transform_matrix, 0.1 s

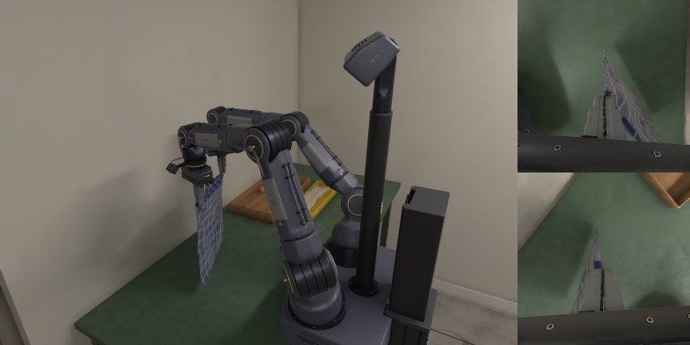R 620 -195 348, 0 0 -100, -66 -75 0, 2. L 490 101 377, 0 0 -100, 96 -28 0, 1. Base. Camera -215 876 922, 48 -78 -40, -86 -51 -4
right matrix: 0.755 -0.656 -0.002 0.620 -0.656 -0.755 0.004 -0.195 -0.004 -0.001 -1.000 0.348; gripper: 0.002
left matrix: 0.282 0.959 0.000 0.490 0.959 -0.282 0.000 0.101 0.000 0.000 -1.000 0.377; gripper: 0.001
base: 0.000 0.000 0.000

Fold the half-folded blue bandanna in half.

right matrix: 0.754 -0.656 -0.002 0.604 -0.656 -0.754 0.001 -0.205 -0.002 0.000 -1.000 0.337; gripper: 0.004
left matrix: 0.280 0.960 0.000 0.473 0.960 -0.280 0.002 0.097 0.002 0.000 -1.000 0.367; gripper: 0.000
